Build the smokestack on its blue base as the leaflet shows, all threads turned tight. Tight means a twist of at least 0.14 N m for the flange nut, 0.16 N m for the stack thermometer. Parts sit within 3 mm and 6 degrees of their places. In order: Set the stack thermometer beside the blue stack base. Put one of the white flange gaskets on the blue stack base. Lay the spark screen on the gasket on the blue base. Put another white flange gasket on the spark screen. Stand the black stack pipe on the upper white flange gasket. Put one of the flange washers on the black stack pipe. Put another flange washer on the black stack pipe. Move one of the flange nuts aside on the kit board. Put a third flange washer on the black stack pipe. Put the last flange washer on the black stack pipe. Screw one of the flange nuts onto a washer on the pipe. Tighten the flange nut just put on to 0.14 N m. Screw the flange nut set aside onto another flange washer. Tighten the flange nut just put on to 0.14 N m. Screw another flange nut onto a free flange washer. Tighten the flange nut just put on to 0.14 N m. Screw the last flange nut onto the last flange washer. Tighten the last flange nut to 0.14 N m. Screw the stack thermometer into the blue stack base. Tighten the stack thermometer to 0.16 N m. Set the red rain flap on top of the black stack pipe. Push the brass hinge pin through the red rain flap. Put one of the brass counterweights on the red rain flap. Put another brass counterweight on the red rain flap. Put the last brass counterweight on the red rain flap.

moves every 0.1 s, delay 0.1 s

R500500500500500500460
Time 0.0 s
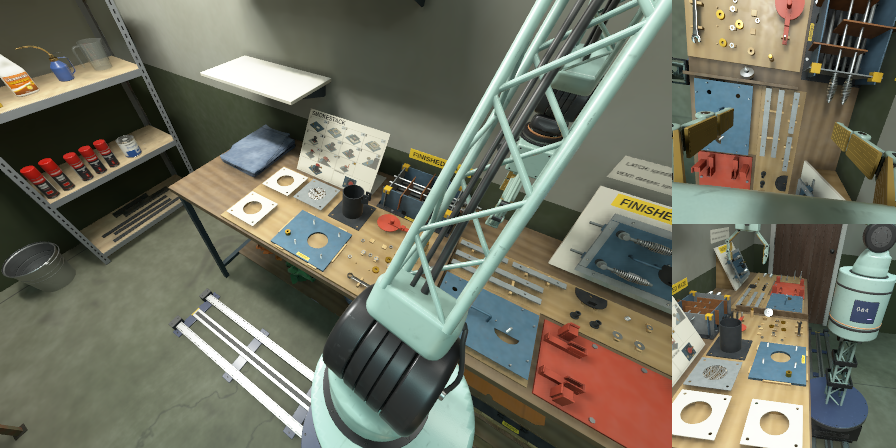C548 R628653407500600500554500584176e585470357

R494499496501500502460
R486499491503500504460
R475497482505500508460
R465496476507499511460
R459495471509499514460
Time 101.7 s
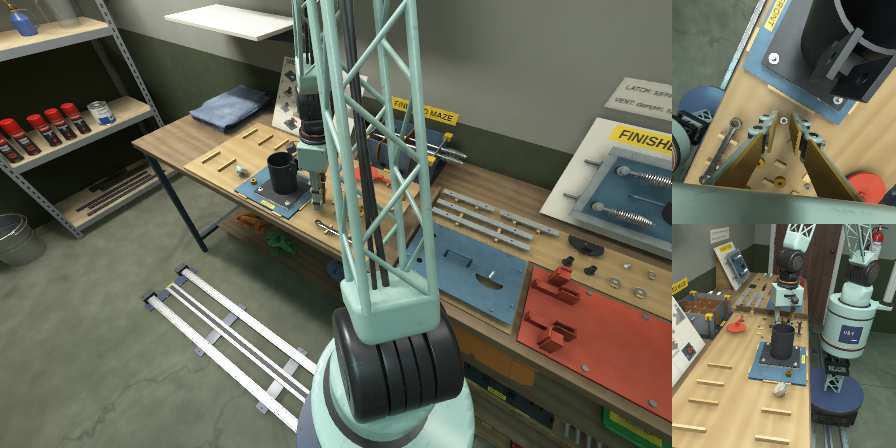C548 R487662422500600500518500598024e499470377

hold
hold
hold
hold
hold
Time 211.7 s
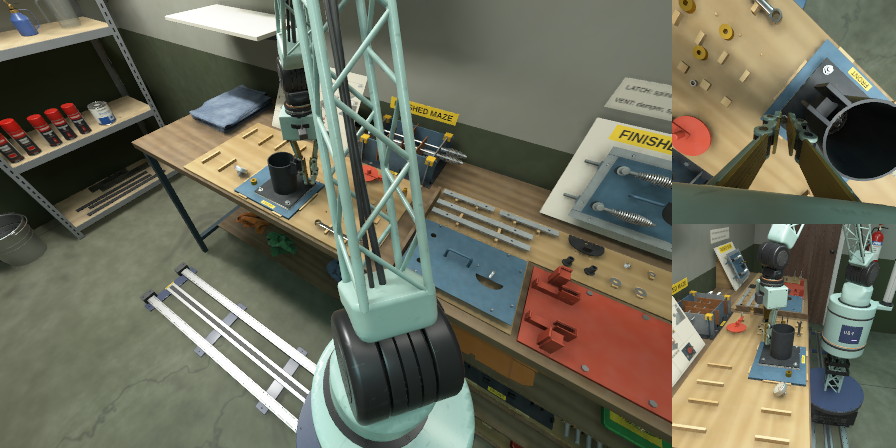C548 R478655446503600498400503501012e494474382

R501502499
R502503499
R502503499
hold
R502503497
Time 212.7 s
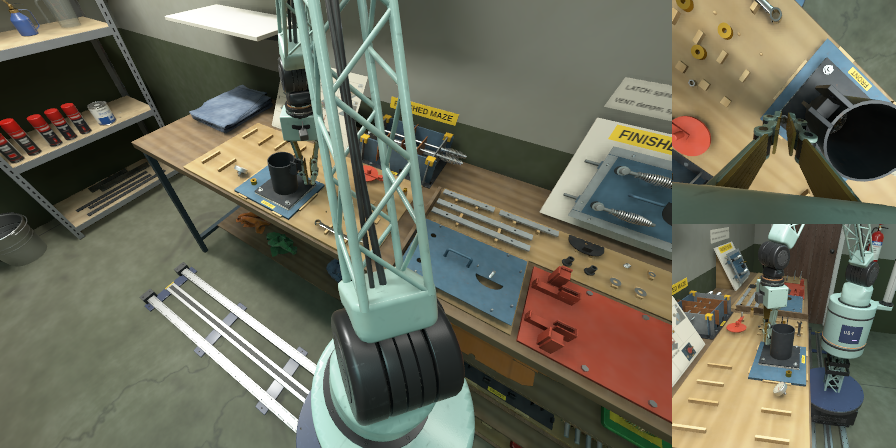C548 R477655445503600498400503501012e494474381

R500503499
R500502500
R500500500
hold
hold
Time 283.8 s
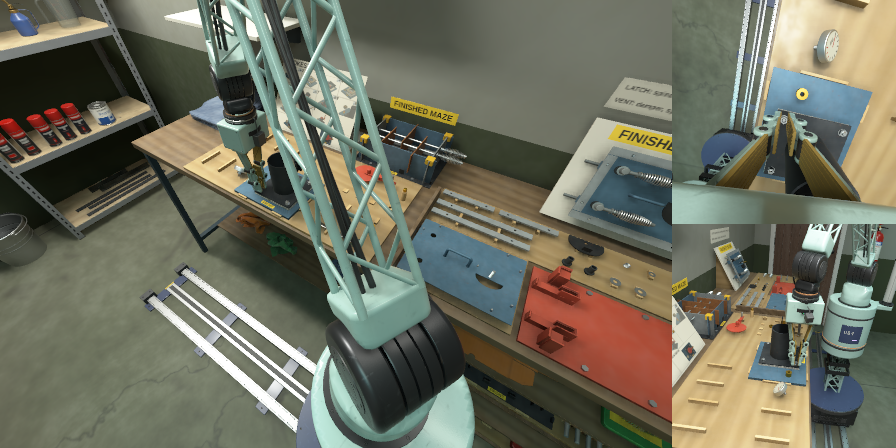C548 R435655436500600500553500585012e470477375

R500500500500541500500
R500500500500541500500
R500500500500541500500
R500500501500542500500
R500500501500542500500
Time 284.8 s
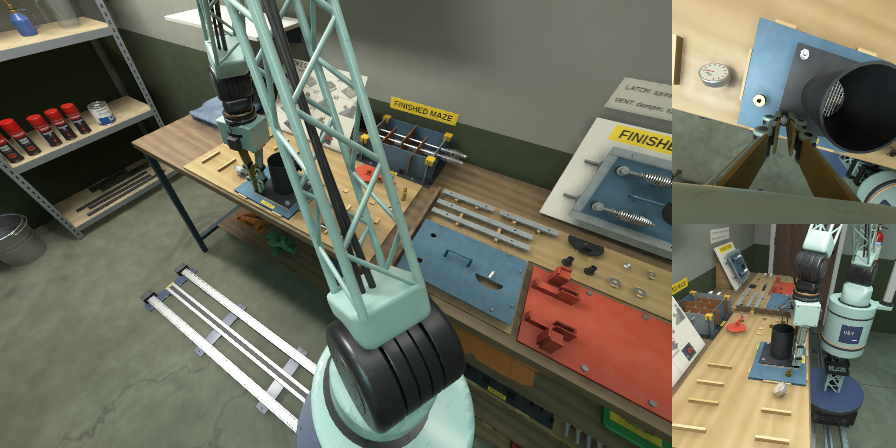C548 R435655436500600500584500446012e469477375

R501500501500541500500
R501500500500541500500
R501500500500542500500
R501500500500542500500
R501500500500541500500
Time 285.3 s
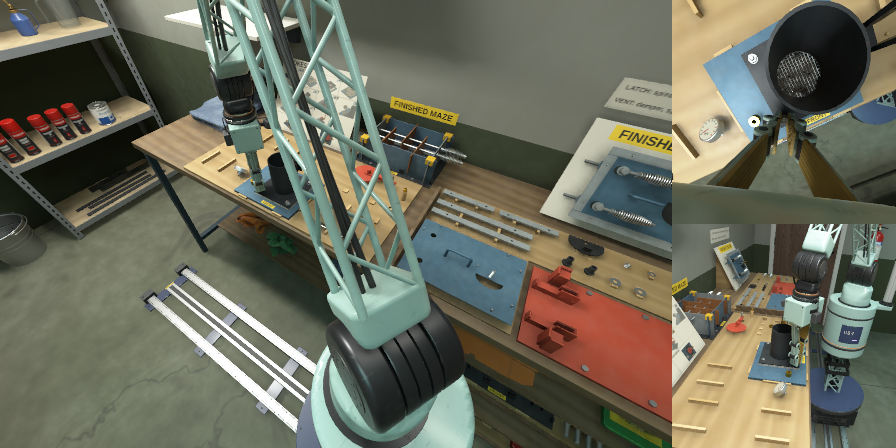C548 R435655436500600500523500403012e470477375

R501500500500541499500
R501500500500542499500
R501500500500542500500
R501500500500541500500
R501500500500536500500
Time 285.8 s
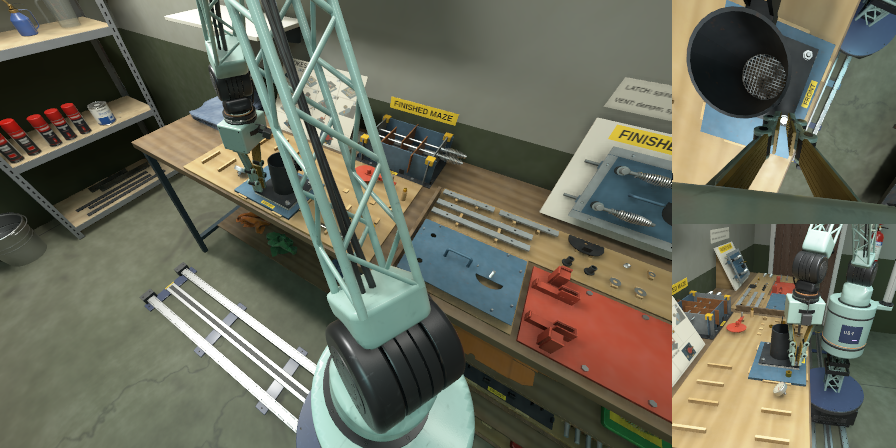C548 R434656437500600500450500413012e469477375

R501500500500521500500
hold
hold
R501500500500500500510
R501500500500501499507
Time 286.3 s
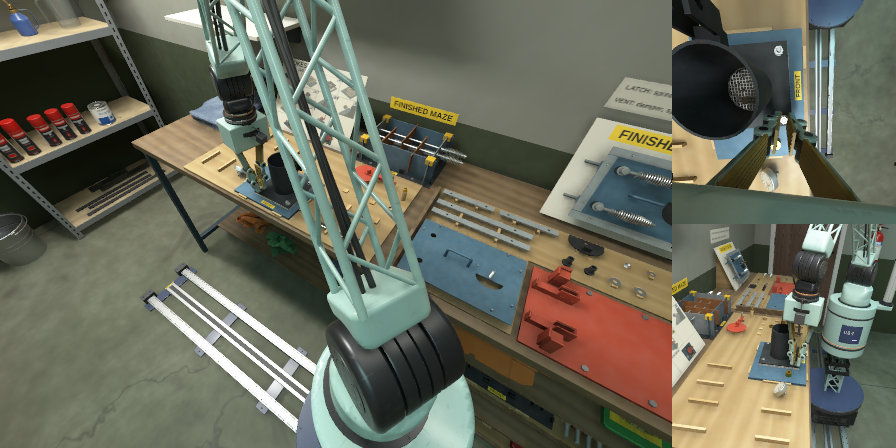C548 R435656437500600500429500429012e470477375

hold
hold
R499500499500499500500
hold
R499500500
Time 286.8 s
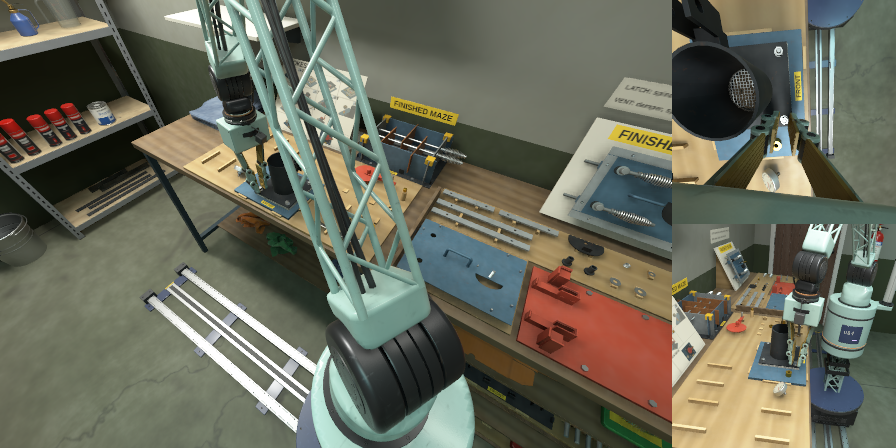C548 R435656436501600500429500430019e469477375

R500500501500488500500
R500500500500471500500
R500500500500460501500
R500500500500458500500
R500500500500457500500
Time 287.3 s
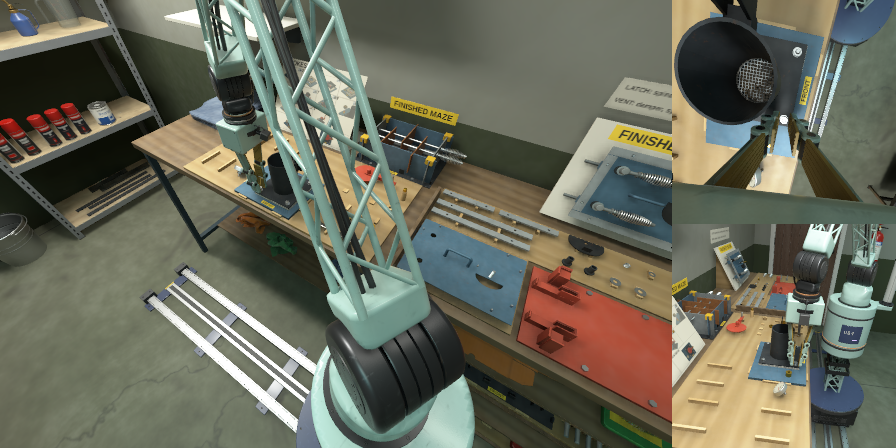C548 R435656437500600500464500407019e469477375

R499500500499457500500
R500500500499458500500
R500500500500458500500
R500500499500458500500
R500500500500458500500
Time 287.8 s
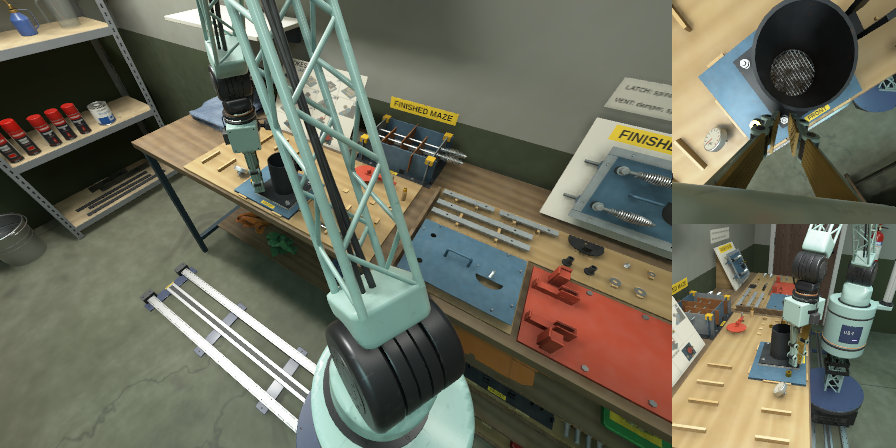C548 R434655436500600500540500408019e469477375

R500500501500458500500
R500500500500458500500
R500500500500458500500
R500500500500458500500
R500500500500457500500
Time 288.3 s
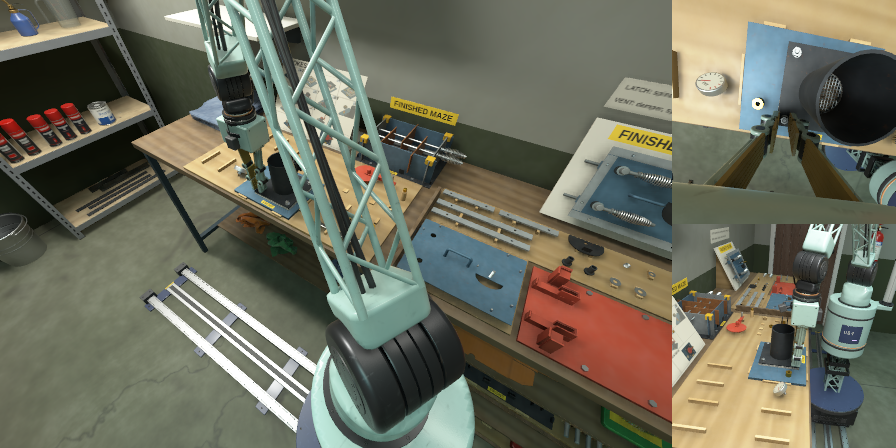C548 R434656436500600500593500462019e469477375

R500500500500457500500
R500500500499458500500
R500500500499458500500
R500500500500458500500
R500500500500458500500
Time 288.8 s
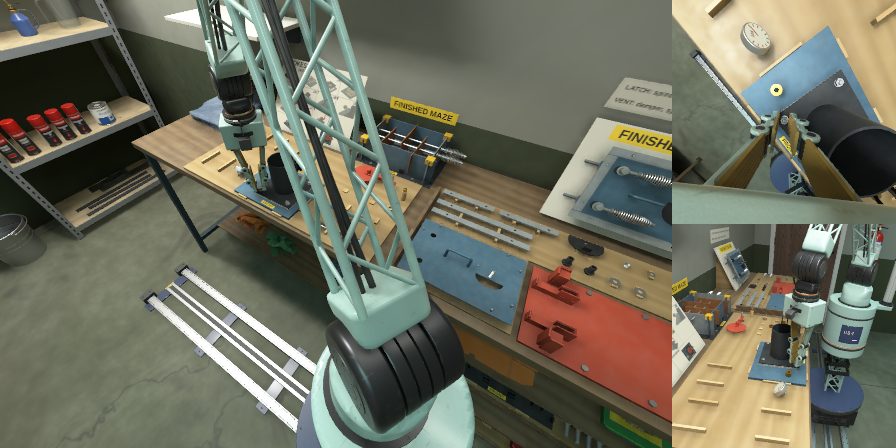C548 R434656437500600500592500538019e469477375

R500500500500458500500
R500500500500458500500
R500500499500458500500
R500500500500458500500
R500500500500457500500
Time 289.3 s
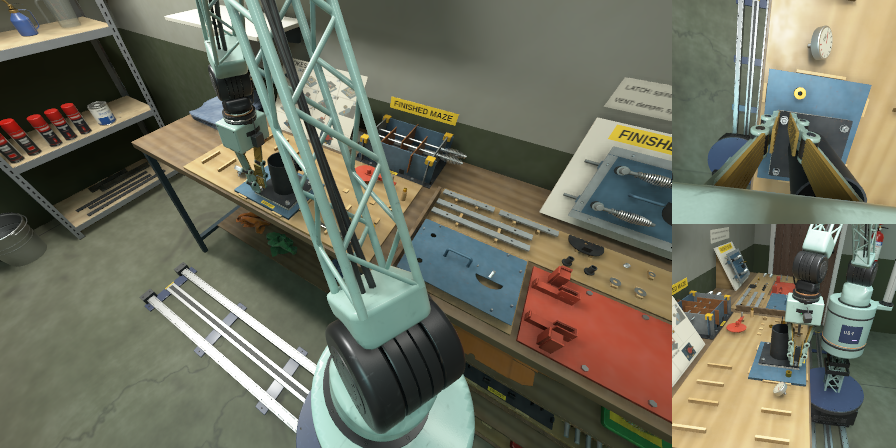C548 R434655436500600500547500588019e469477375

R500500500500458500500
R500500500500458500500
R500500500500458500500
R500500500500458500500
R500500500500458500500
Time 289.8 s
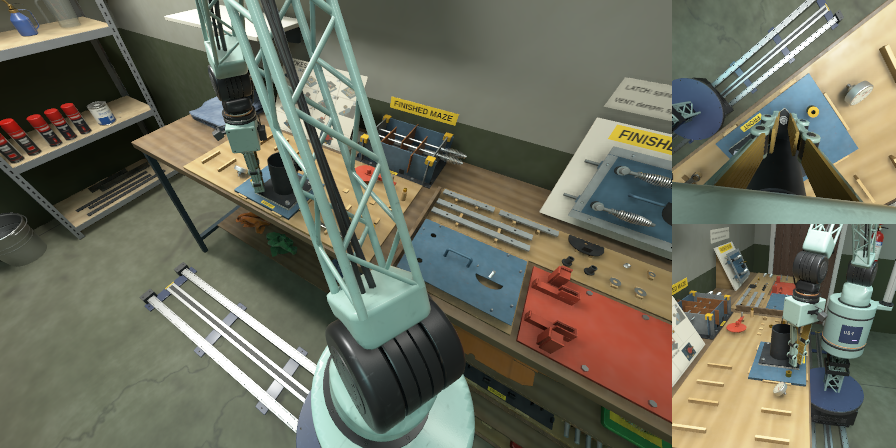C548 R434655436500600500464500593019e469477374

R500500500499458500500
R500500500499458500500
R500500500500458500500
R500500500500459500500
R500500500500473500500
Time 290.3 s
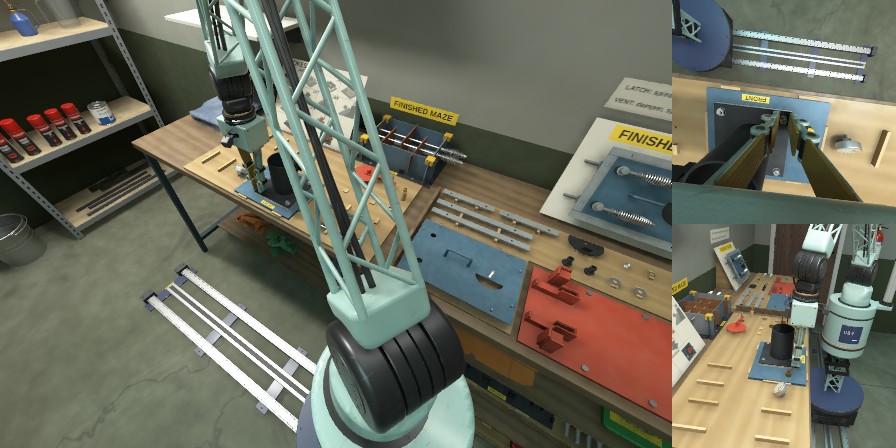C548 R434656436501600500409501542019e469477375

hold
R500500500500499501500
R500500500500500501481
R501500500500500500500
hold
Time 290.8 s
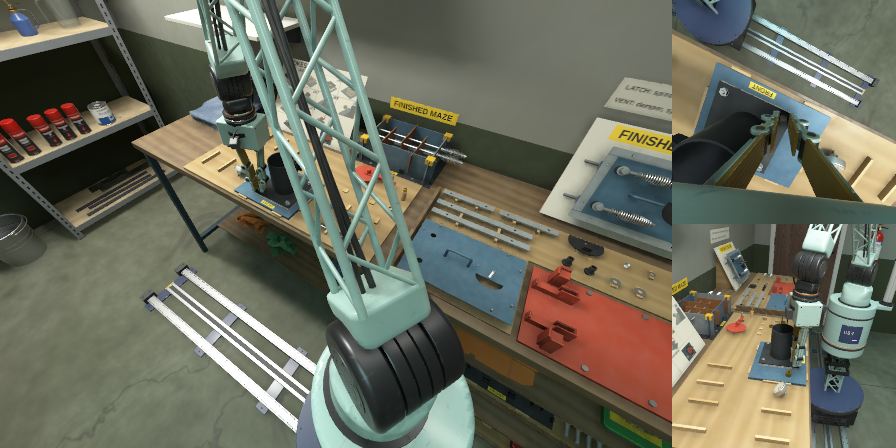C548 R434656437500600500403500526019e469477375

hold
hold
hold
R499500500500502500500
R499500500500516500500
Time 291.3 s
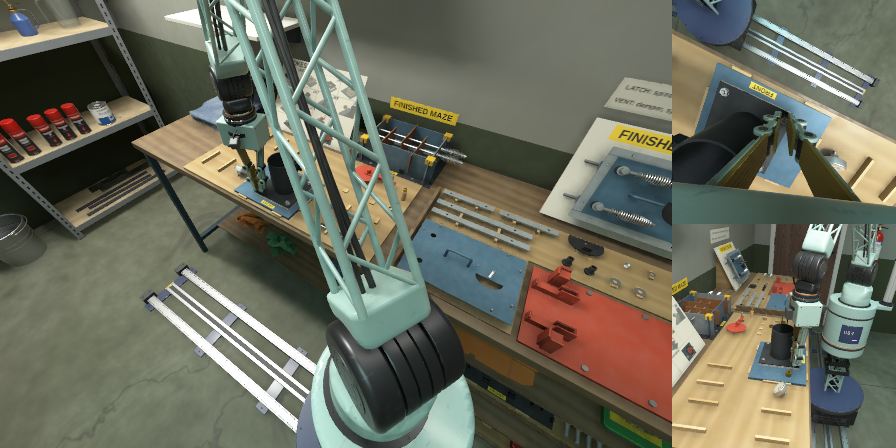C548 R435656436500600500404500526012e469477375

R499500500500532500500
R500500500500541500500
R500500500500542500500
R500500500501542500500
R499500500500543500500
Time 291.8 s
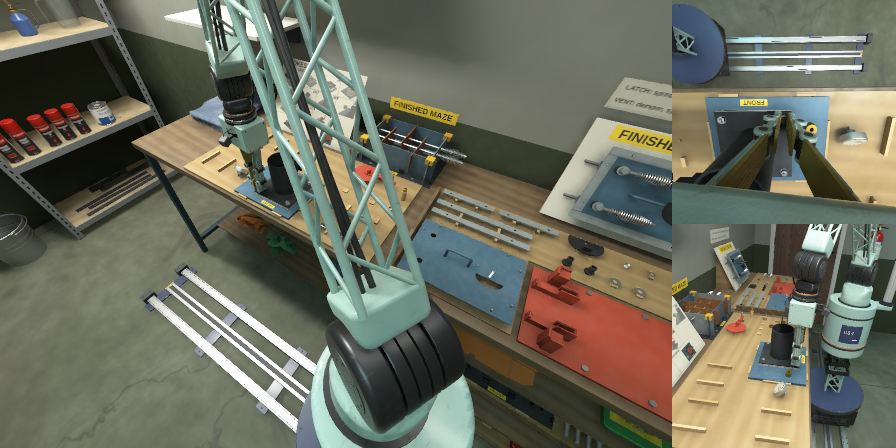C548 R435656436500600500436500577012e469477375

R499500500500543500500
R499500500500542500500
R499500500500542500500
R499500500500542500500
R500500500500543500500
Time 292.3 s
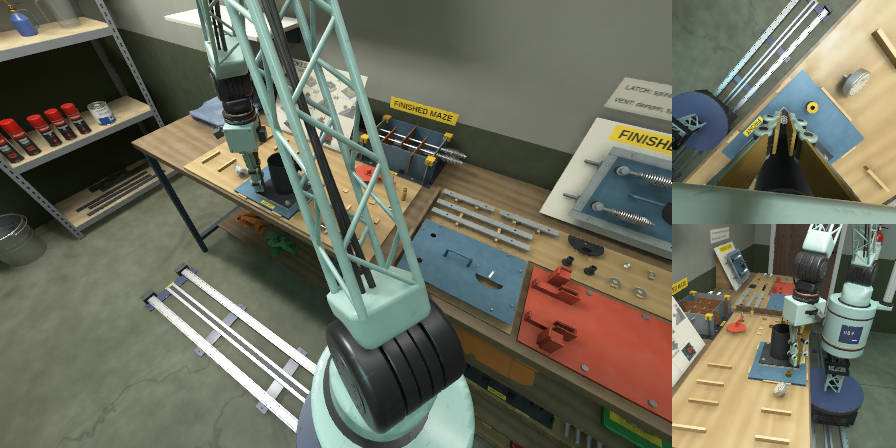C548 R435656436500600500508500600012e469477375

R499500500500542500500
R499500500500542500500
R499500500500542500500
R500500500500542500500
R500500500500542500500
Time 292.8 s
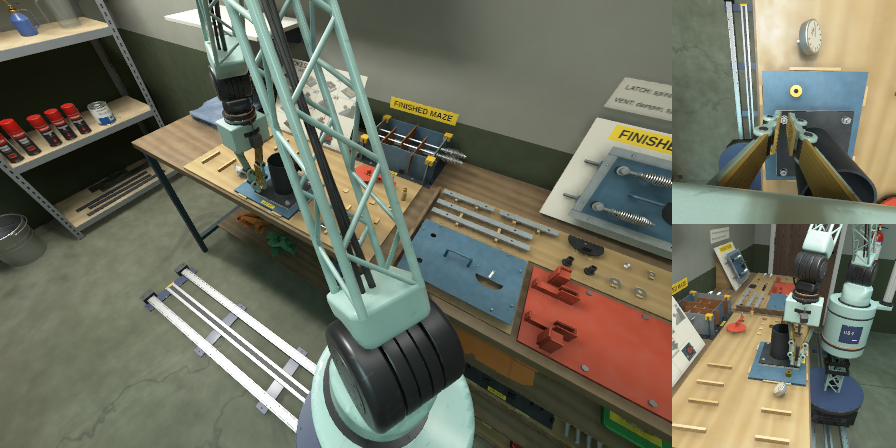C548 R435656436500600499576500565012e469477375

R499500500501542500500
R499500500500543500500
R499500500500543500500
R500500500500542500500
R499500500501542500500
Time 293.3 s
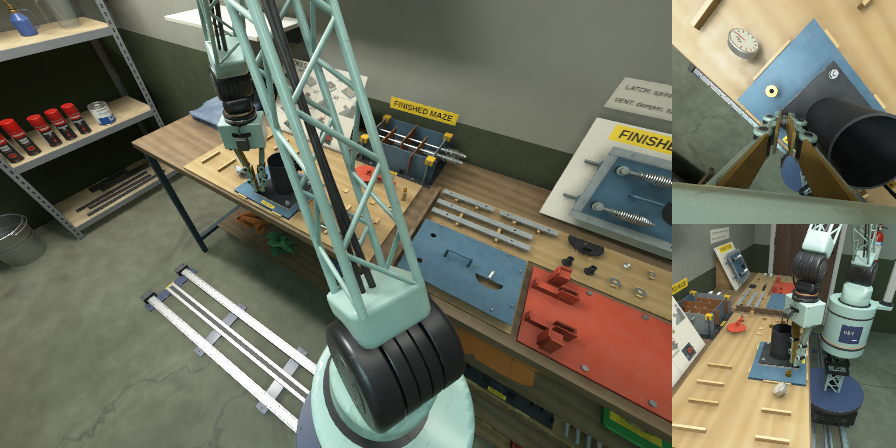C548 R435656436500600500600500493012e469477375

R499500500500542500500
R499500500500542500500
R500500500500542500500
R500500500500543500500
R499500500500543500500
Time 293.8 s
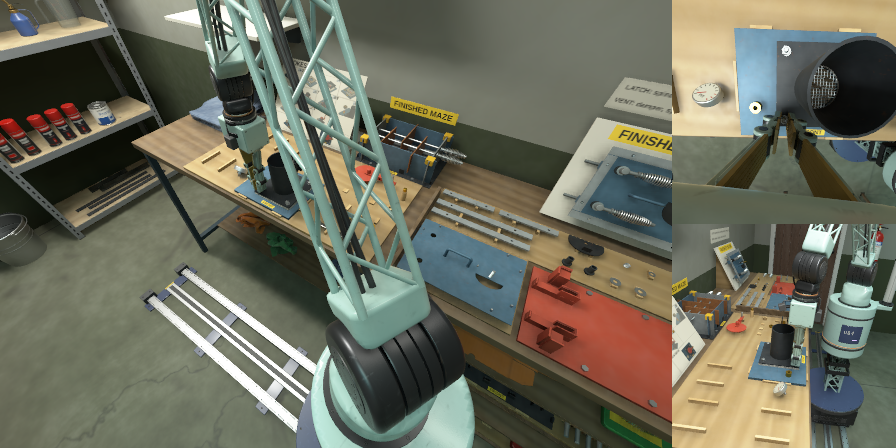C548 R435656436500600500567500425012e469477375

R499500500500542500500
R499500500500542500500
R500500500500542500500
R500500500500542500500
R499500500500542500500
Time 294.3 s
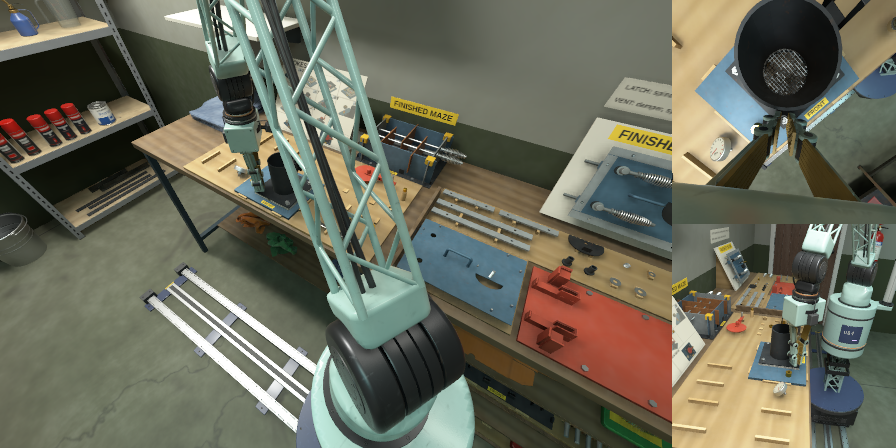C548 R435656436500600500503500400012e469477375

R499500500500542500500
R499500500500542500500
R500500500500539500500
R500500500500524500500
hold
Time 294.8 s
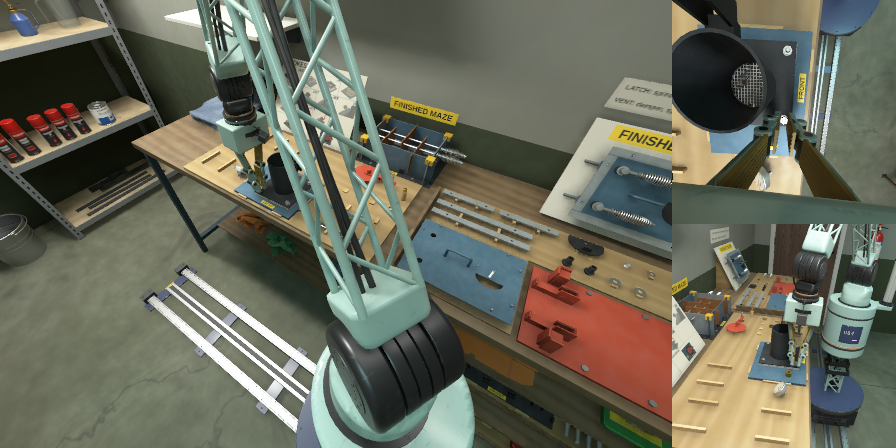C548 R435656436500600500430500429012e469477375

hold
R499500500500500500510
R499500500500500500507
hold
R500500500
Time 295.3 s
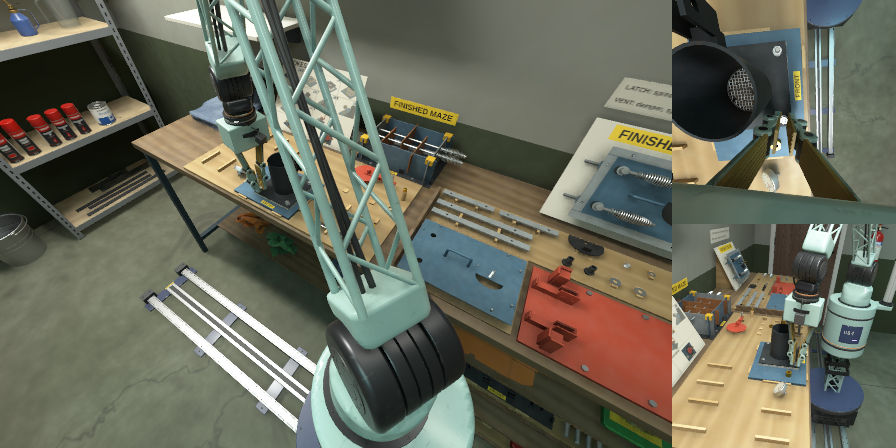C548 R434656436500600500428500430019e469477375

hold
R500500500500489500500
R500500500500473500500
R500500500500461500500
R500500500500458500500
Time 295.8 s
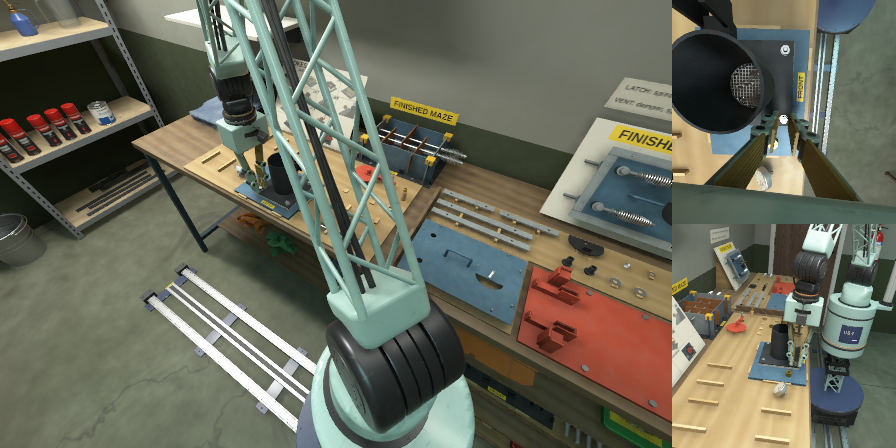C548 R434656436500600500448500415019e469477375

R500500500500457500500
R500500500500457500500
R500500500500458500500
R500500500500458500500
R500500500500458500500
